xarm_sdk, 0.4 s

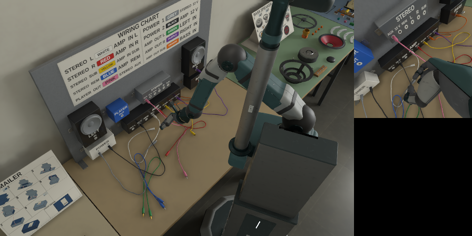R 64 572 170, -56 61 -56, 80 21 -56, 11, tips 17 29 106, 17 65 108, 6 43 74. Base. Camera -746 165 1326, 60 23 -77, 36 -93 0
arm.set_servo_cartesian([64.0, 571.9, 169.9, -135.0, -37.6, 73.6])
arm.set_gripper_position(94)
arm.move_thumb(17.3, 28.7, 106.4)
arm.move_index(17.5, 65.3, 107.5)
arm.move_middle(6.3, 43.4, 74.1)
base.move(0.0, 0.0, 0.0)

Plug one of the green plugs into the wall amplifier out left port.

arm.set_servo_cartesian([44.0, 568.7, 116.2, -155.0, -39.9, 106.4])
arm.move_thumb(17.3, 28.6, 106.4)
arm.move_index(17.2, 65.4, 107.4)
arm.move_middle(6.2, 43.6, 73.4)
